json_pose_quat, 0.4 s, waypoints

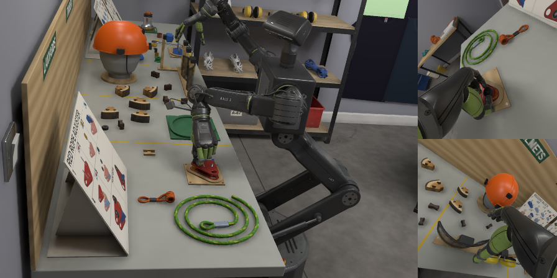R 394 -304 1081, 0 1 -100, 100 -9 0, 96, tips 15 -12 123, 21 106 124, 4 106 125, -13 107 122, -28 104 102. L 392 462 884, 0 -2 -100, 20 -98 2, 10, tips 17 -30 105, 18 -65 107, 6 -43 72, -10 -40 64, -21 -40 57. Base. Camera 570 1848 1659, -13 -89 -44, -99 9 12
{"right": {"position": [0.394, -0.304, 1.081], "rotation": [0.002, -0.739, -0.674, -0.004], "gripper": 0.096, "thumb": [0.015, -0.012, 0.123], "index": [0.021, 0.106, 0.124], "middle": [0.004, 0.106, 0.125], "ring": [-0.013, 0.107, 0.122], "little": [-0.028, 0.104, 0.102]}, "left": {"position": [0.392, 0.462, 0.884], "rotation": [0.008, 0.995, 0.103, -0.003], "gripper": 0.010, "thumb": [0.017, -0.030, 0.105], "index": [0.018, -0.065, 0.107], "middle": [0.006, -0.043, 0.072], "ring": [-0.010, -0.040, 0.064], "little": [-0.021, -0.040, 0.057]}, "base": [0.000, 0.000, 0.000]}

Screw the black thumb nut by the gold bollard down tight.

{"right": {"position": [0.395, -0.304, 1.081]}, "left": {"position": [0.393, 0.464, 0.883], "rotation": [0.008, 0.951, -0.310, -0.002], "gripper": 0.000, "thumb": [0.018, -0.034, 0.105], "index": [0.019, -0.059, 0.105], "middle": [0.006, -0.043, 0.070], "ring": [-0.010, -0.041, 0.062], "little": [-0.021, -0.039, 0.057]}}
